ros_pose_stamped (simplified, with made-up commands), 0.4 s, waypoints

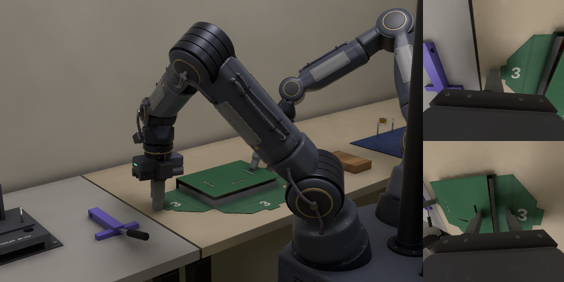R 423 5 28, 0 49 -87, -1 -87 -49, 52. L 425 336 14, 0 6 -100, -11 -99 -6, 0. Base. Camera -638 997 551, 76 -59 -29, -62 -79 -2
right_pose: {position: {x: 0.4232, y: 0.0055, z: 0.0284}, orientation: {x: -0.967, y: 0.003, z: 0.000, w: 0.255}}
right_gripper: {position: 0.0519}
left_pose: {position: {x: 0.4245, y: 0.3358, z: 0.0143}, orientation: {x: -0.998, y: 0.056, z: 0.003, w: 0.032}}
left_gripper: {position: 0.0000}
base: {forward: 0.0000, left: 0.0000, turn_left: 0.000}

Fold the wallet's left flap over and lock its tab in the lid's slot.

right_pose: {position: {x: 0.4230, y: 0.0058, z: 0.0212}, orientation: {x: -0.966, y: 0.003, z: 0.001, w: 0.258}}
right_gripper: {position: 0.0528}
left_pose: {position: {x: 0.4247, y: 0.3270, z: 0.0119}, orientation: {x: -0.998, y: 0.056, z: 0.002, w: 0.032}}
